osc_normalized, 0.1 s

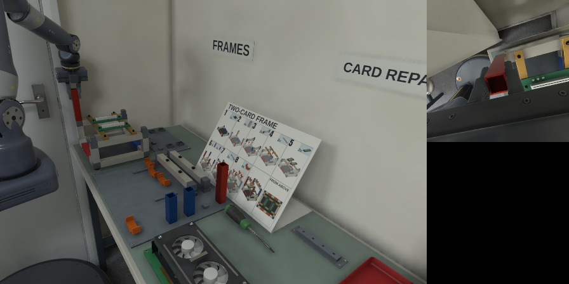R 374 248 223, 4 21 -98, 98 -21 0, 25. Base. Camera -63 -953 547, 68 61 -41, 68 -73 5

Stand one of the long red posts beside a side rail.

[-0.004, -0.002, 0.006, -0.001, 0.004, 0.000, 0.33, 0.000, 0.000, 0.000]
